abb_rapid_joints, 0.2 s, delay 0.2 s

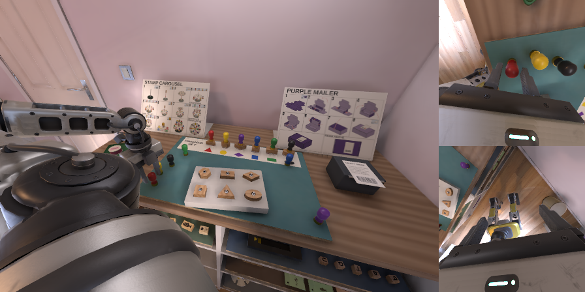R joints 155 39 -109 103 -37 104 -119, 301 -160 394, 0 0 -100, 0 -100 0, 110. L joints 71 131 -90 127 -88 71 -80, 148 499 60, 0 0 -100, 97 25 0, 39. Torso joints 409. Base. Head 50 35. Camera 97 67 439, 53 63 -57, 76 -64 0
T_ROB_R: MoveAbsJ [154.8,39.5,-109.1,102.9,-37.4,103.8,-118.5], vmax, fine, tool0;
T_ROB_R: g_MoveTo 110.0;
T_ROB_L: MoveAbsJ [70.6,131.4,-89.8,127.4,-88.5,70.9,-79.9], vmax, fine, tool0;
T_ROB_L: g_MoveTo 39.1;
Set_torso [408.6];
Set_base [0.0,0.0,0.0];
Set_head [49.9,35.0];

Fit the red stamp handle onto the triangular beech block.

T_ROB_R: MoveAbsJ [154.8,39.5,-109.1,103.2,-37.5,103.5,-118.4], vmax, fine, tool0;
T_ROB_L: MoveAbsJ [71.9,130.5,-92.4,126.9,-90.2,70.3,-79.5], vmax, fine, tool0;
T_ROB_L: g_MoveTo 0.1;
Set_torso [410.2];
Set_base [0.1,0.1,0.0];
